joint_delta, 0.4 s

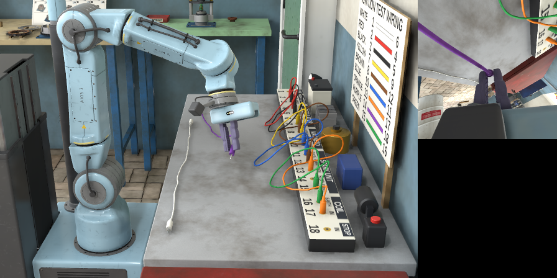R joints 2 -6 -7 115 -48 70 -82, 401 -143 105, 16 -44 -88, 88 -34 33, 10. Torso joints 276. Base. Camera 412 -1302 597, -5 92 -38, 100 4 -1

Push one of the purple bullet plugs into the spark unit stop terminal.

R514522472426620497540490 B500500500
